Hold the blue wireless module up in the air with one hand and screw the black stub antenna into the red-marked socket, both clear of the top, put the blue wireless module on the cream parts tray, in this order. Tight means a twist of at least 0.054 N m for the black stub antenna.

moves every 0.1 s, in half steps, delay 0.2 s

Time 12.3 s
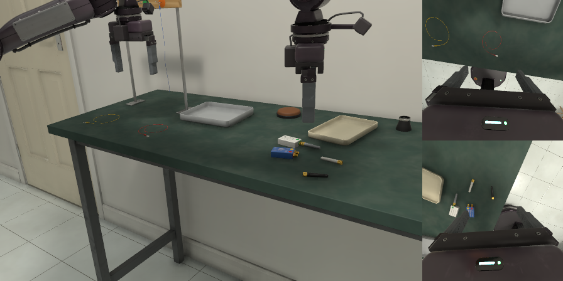C520 R540556433500600500476500403110e505456375 L444546513500600500585500447110e364519479

hold
hold
R498500500 L496502500
R498510500e502516504 L496510500e504510500
R496526500e502532504 L496526500e504526502
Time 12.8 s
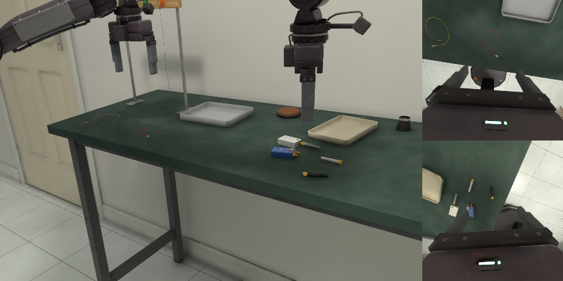C520 R539556433500600500476500403110e505456375 L444546513500600500585500447110e364519479

R496538500e502544504 L498540498e504538502
R498548500e502550506 L498550500e502542500
R498550498e502550506 L498550500e502542498
R498542498e502546504 L498542498e504540500
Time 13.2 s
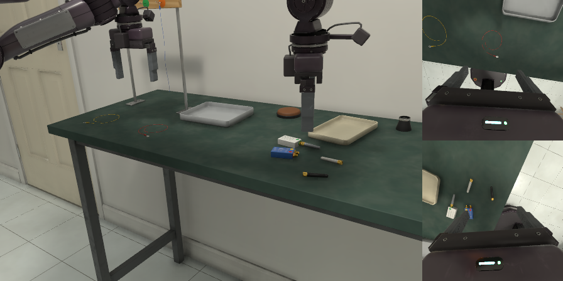C520 R539563433500600500476500403110e505464375 L444554513500600500585500447110e364527478

R498536498e502544502 L498538498e504540502
R496538498e502546504 L496540500e504540502
R496540500e502546504 L496540500e504540502
R498536500e502544504 L498536500e504540502
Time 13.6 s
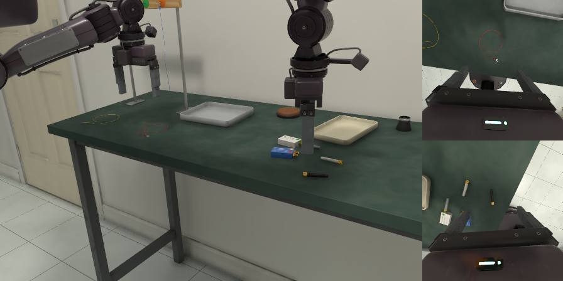C520 R539573432500600500476500403110e505473375 L444564512500600500585500447110e364536478

R498528500e500542500 L498528500e506540502
R498512500e500528500 L498514500e506524502
hold
hold
